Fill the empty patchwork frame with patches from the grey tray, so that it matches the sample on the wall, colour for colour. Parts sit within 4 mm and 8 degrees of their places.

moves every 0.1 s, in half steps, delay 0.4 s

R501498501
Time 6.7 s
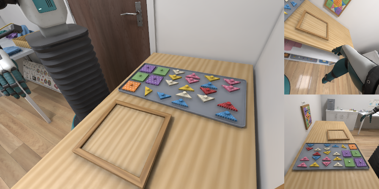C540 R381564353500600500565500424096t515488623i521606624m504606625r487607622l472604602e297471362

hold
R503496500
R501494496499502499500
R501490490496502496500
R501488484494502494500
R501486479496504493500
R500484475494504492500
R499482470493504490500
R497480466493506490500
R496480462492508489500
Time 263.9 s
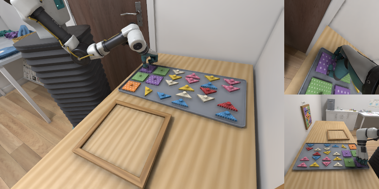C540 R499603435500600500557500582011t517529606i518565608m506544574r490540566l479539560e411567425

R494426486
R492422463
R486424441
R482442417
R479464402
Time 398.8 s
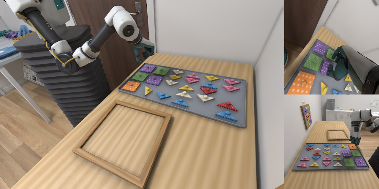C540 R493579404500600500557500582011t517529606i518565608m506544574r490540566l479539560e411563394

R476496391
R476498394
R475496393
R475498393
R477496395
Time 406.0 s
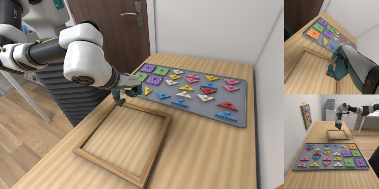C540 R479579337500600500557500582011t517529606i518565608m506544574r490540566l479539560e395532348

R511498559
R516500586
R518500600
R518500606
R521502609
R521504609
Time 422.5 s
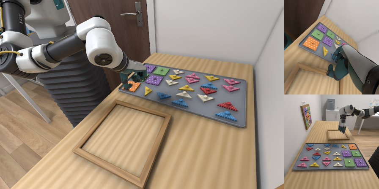C540 R483579355500600500557500582011t517529606i518565608m506544574r490540566l479539560e395539353

R493496479
hold
hold
hold
R504496533
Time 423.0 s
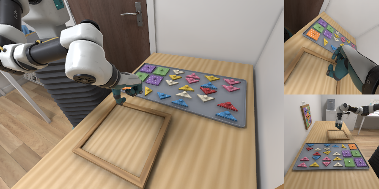C540 R479579338500600500557500582011t517529606i518565608m506544574r490540566l479539560e395532348

R513498566
R518500598
R521500612
R523502619
R523504619
R524506617
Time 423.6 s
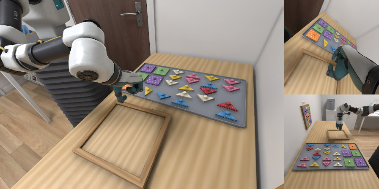C540 R480579343500600500557500582011t517529606i518565608m506544574r490540566l479539560e394533349

R523508616
R523510619
R521512620
R523516619
R523518616
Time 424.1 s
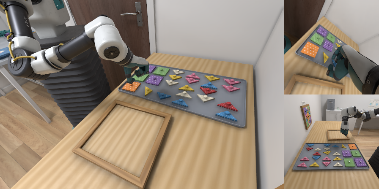C540 R486581372500600500557500582011t517529606i518565608m506544574r490540566l479539560e398547361

R521524615
R523528616
R521534615
R520538607
R517546593
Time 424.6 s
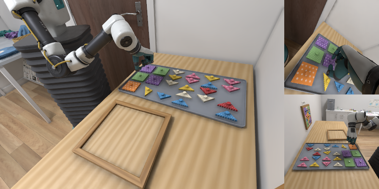C540 R492585401500600500557500582011t517529606i518565608m506544574r490540566l479539560e407563388

R513550575
R507548549
R504540527
R501522510
hold
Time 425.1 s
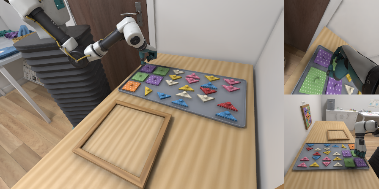C540 R498595428500600500557500582011t517529606i518565608m506544574r490540566l479539560e412567419

hold
hold
R499494501
R499488501
R499466501
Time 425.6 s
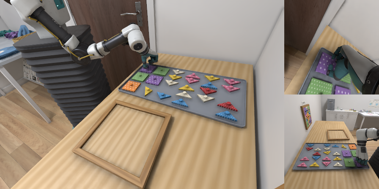C540 R500603435500600500557500582011t517529606i518565608m506544574r490540566l479539560e411567425

R499444501
R496430496
R494426486
R492422463
R487424439
R480444418
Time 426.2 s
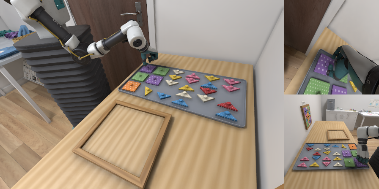C540 R500598435500600500557500582011t517529606i518565608m506544574r490540566l479539560e412567426

R476464402
R475484395
R476494394
R477498395
R476496394
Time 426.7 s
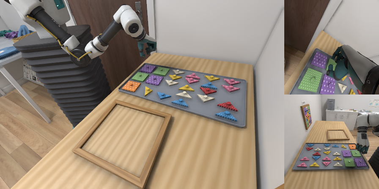C540 R497580424500600500557500582011t517529606i518565608m506544574r490540566l479539560e415565414

R476496394
R475496393
R476498394
R476498394
R476496394
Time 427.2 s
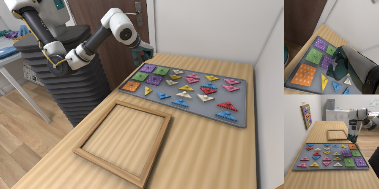C540 R491579396500600500557500582011t517529606i518565608m506544574r490540566l479539560e407560382

R476496394
R476496391
R476496397
R479496405
R482496419
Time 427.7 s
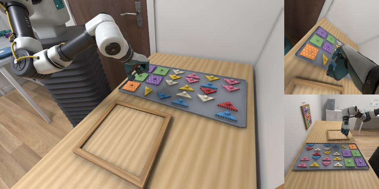C540 R486579369500600500557500582011t517529606i518565608m506544574r490540566l479539560e397545358

R486496441
R489496458
R493496479
hold
hold
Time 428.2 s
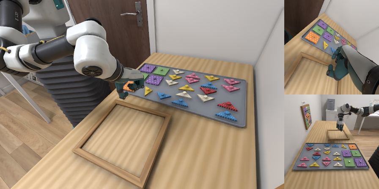C540 R480579344500600500557500582011t517529606i518565608m506544574r490540566l479539560e394533349

hold
R504498533
R511498565
R518500598
R521500612
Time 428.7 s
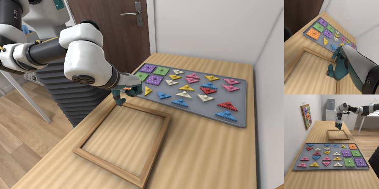C540 R479579338500600500557500582011t517529606i518565608m506544574r490540566l479539560e395532348

R523502619
R523502619
R524506620
R523508619
R523510619
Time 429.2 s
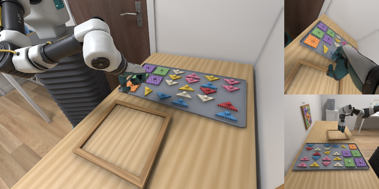C540 R483579357500600500557500582011t517529606i518565608m506544574r490540566l479539560e394538352

R523514619
R523516616
R523518616
R521522617
R521528615
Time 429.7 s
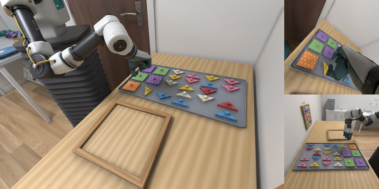C540 R489582387500600500557500582011t517529606i518565608m506544574r490540566l479539560e401555370

R521534612
R520540607
R517546596
R514550576
R508548551
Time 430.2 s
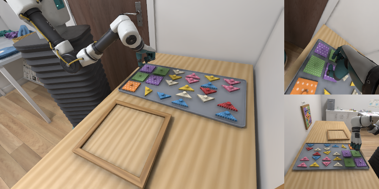C540 R495589416500600500557500582011t517529606i518565608m506544574r490540566l479539560e410566402

R504540527
R499522510
R497506503
hold
hold
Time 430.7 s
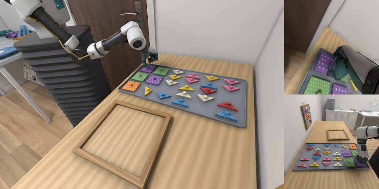C540 R499601435499600500557500582011t517529606i518565608m506544574r490540566l479539560e412567425

R499494501
R499486501
R499466501
R500444500
R499430496
R494426486
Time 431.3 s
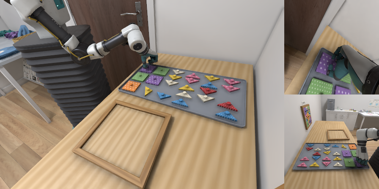C540 R499603435500600500557500582011t517529606i518565608m506544574r490540566l479539560e411567426

R492422463
R486424441
R482444417
R477464401
R475484393
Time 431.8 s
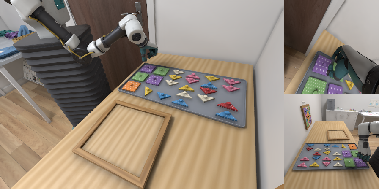C540 R499591434500600500557500582011t517529606i518565608m506544574r490540566l479539560e414566425

R475492393
R475498395
R476496394
R476496394
R476496394
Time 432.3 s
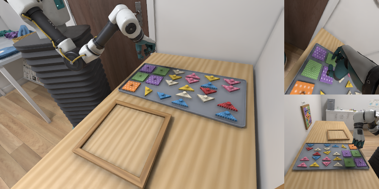C540 R495579413500600500557500582011t517529606i518565608m506544574r490540566l479539560e413565401

R476498394
R476498394
R476496394
R476496394
R476496394
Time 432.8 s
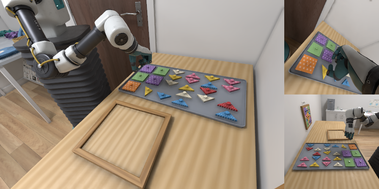C540 R489579385500600500557500582011t517529606i518565608m506544574r490540566l479539560e402554370

R476496394
R479496405
R482496419
R486496441
R489498458
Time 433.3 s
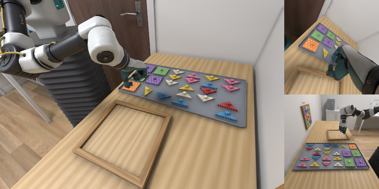C540 R483579358500600500557500582011t517529606i518565608m506544574r490540566l479539560e395539353

R493496479
hold
hold
hold
R504498533
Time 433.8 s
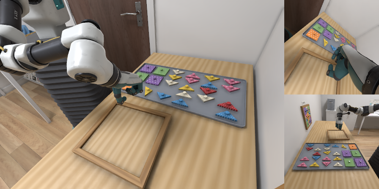C540 R479579339500600500557500582011t517529606i518565608m506544574r490540566l479539560e395532348

R513498566
R518500598
R521500612
R521502617
R523504619
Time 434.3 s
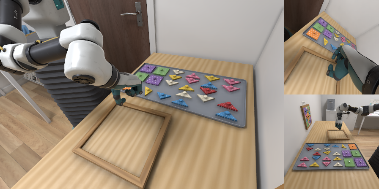C540 R480579339500600500557500582011t517529606i518565608m506544574r490540566l479539560e395532348

R524506617
R524508620
R524510620
R523514619
R523516619
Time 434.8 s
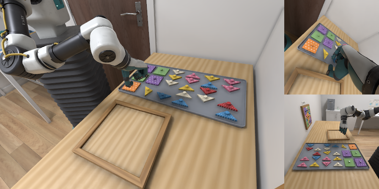C540 R485580366500600500557500582011t517529606i518565608m506544574r490540566l479539560e396544357

R523518619
R523522619
R521526615
R520534613
R520540607
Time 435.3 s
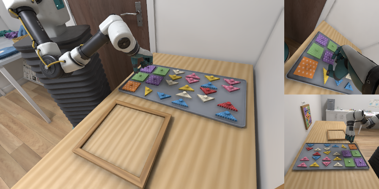C540 R491584395500600500557500582011t517529606i518565608m506544574r490540566l479539560e405561382

R518548595
R514550576
R508548548
R503538525
R499522510
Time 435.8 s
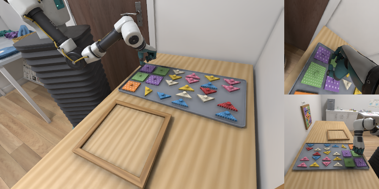C540 R497592424500600500557500582011t517529606i518565608m506544574r490540566l479539560e412567415

R499508504
hold
hold
hold
R499492501
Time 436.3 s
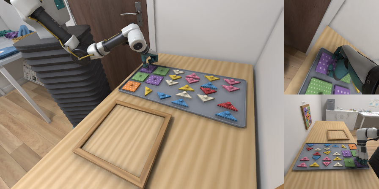C540 R499603435499600500557500582011t517529606i518565608m506544574r490540566l479539560e411567425

R499486501
R499466501
R499444501
R497430497
R494426486
R490422462
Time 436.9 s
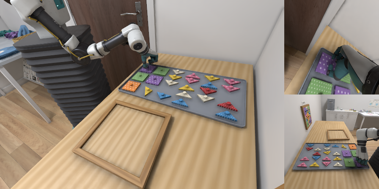C540 R500603435500600500557500582011t517529606i518565608m506544574r490540566l479539560e411567426

R487426439
R482444417
R477464404
R475484395
R475492395
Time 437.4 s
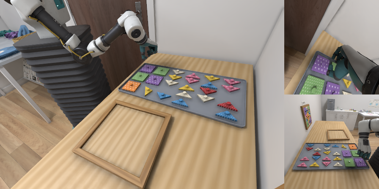C540 R499587432500600500557500582011t517529606i518565608m506544574r490540566l479539560e415566423

R475498393
R476496394
R476498391
R476496394
R475498393
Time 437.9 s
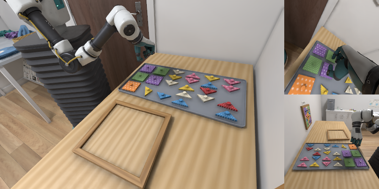C540 R494579407500600500557500582011t517529606i518565608m506544574r490540566l479539560e411564394

R475496393
R476496391
R477496393
R476498394
R476496394
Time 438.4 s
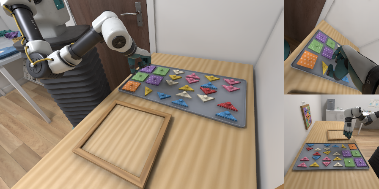C540 R488579380500600500557500582011t517529606i518565608m506544574r490540566l479539560e400551366

R479496405
R482496422
R486496441
R489496458
R493496479
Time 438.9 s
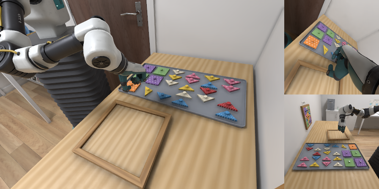C540 R482579352500600500557500582011t517529606i518565608m506544574r490540566l479539560e394536351

hold
hold
hold
R504498533
R513498566
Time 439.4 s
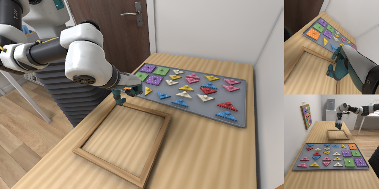C540 R479579338500600500557500582011t517529606i518565608m506544574r490540566l479539560e395532348

R518498598
R521498612
R521502617
R521504620
R524506620
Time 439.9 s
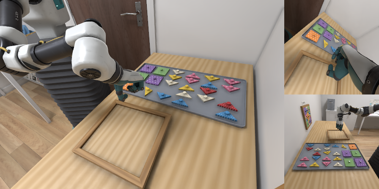C540 R481579346500600500557500582011t517529606i518565608m506544574r490540566l479539560e395533349

R523508619
R524510617
R523514619
R523516619
R523520619
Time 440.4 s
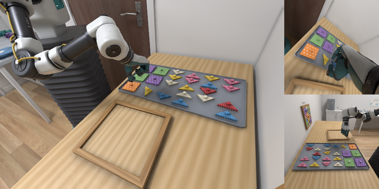C540 R487581375500600500557500582011t517529606i518565608m506544574r490540566l479539560e398547361

R521522617
R521526615
R521534612
R521540609
R517546593
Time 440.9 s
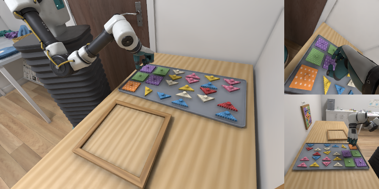C540 R493586404500600500557500582011t517529606i518565608m506544574r490540566l479539560e407563389

R513550578
R507548549
R503538525
R500524511
hold
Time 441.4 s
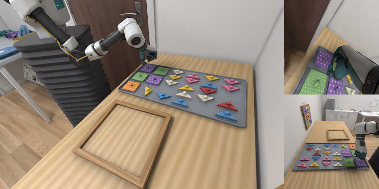C540 R498596430500600500557500582011t517529606i518565608m506544574r490540566l479539560e412567419

hold
hold
R499492501
R499486501
R499466501
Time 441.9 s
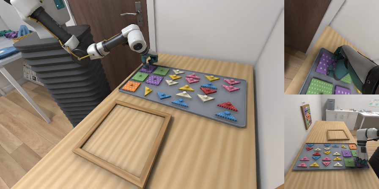C540 R499603435500600500557500582011t517529606i518565608m506544574r490540566l479539560e411567426

R500444500
R497428494
R494426486
R490424462
R487424439
R480444415
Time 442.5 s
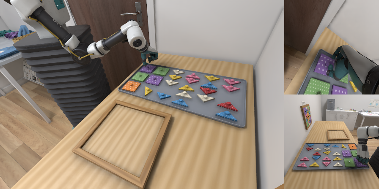C540 R500598435500600500557500582011t517529606i518565608m506544574r490540566l479539560e412567426

R476466402
R476484394
R476492394
R476496394
R475496395
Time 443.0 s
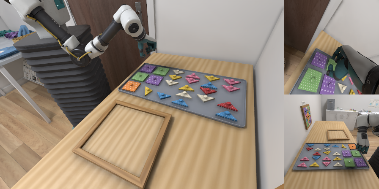C540 R497580424500600500557500582011t517529606i518565608m506544574r490540566l479539560e415565414

R475498393
R476498391
R476498391
R476496394
R476496397
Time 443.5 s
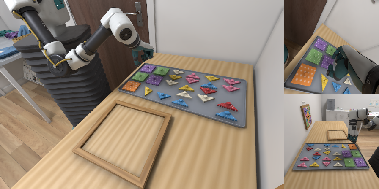C540 R491579396500600500557500582011t517529606i518565608m506544574r490540566l479539560e407560382

R477496395
R476496394
R477496395
R477496404
R482496419
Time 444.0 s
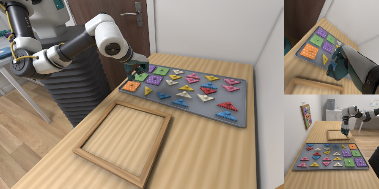C540 R486579369500600500557500582011t517529606i518565608m506544574r490540566l479539560e397545358

R484496439
R489498458
R493496479
hold
hold
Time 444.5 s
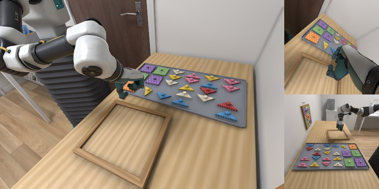C540 R480579344500600500557500582011t517529606i518565608m506544574r490540566l479539560e394533349

hold
R506498534
R511498568
R518500598
R520500610
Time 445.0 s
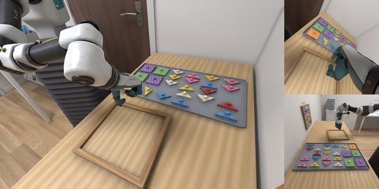C540 R479579337500600500557500582011t517529606i518565608m506544574r490540566l479539560e395532348

R523502616
R524504620
R524506620
R523508619
R523510619
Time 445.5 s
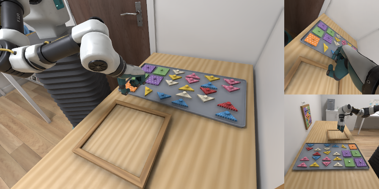C540 R483579354500600500557500582011t517529606i518565608m506544574r490540566l479539560e394537352

R523512616
R523514619
R523518619
R523524616
R523528616
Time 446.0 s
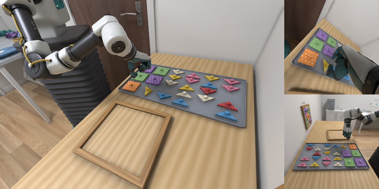C540 R489582383500600500557500582011t517529606i518565608m506544574r490540566l479539560e401554370

R521534612
R518538606
R517546593
R514550579
R508548551
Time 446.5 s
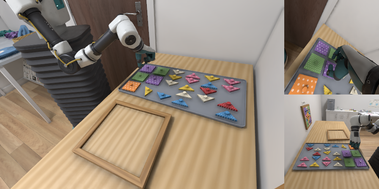C540 R495588413500600500557500582011t517529606i518565608m506544574r490540566l479539560e410566402

R503538525
R499524510
hold
hold
hold
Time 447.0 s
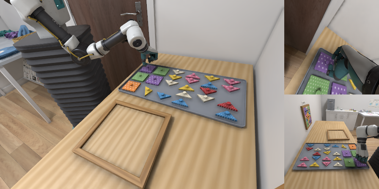C540 R499600434500600500557500582011t517529606i518565608m506544574r490540566l479539560e412567425

R499494501
R499486501
R499466501
R500444500
R499430496
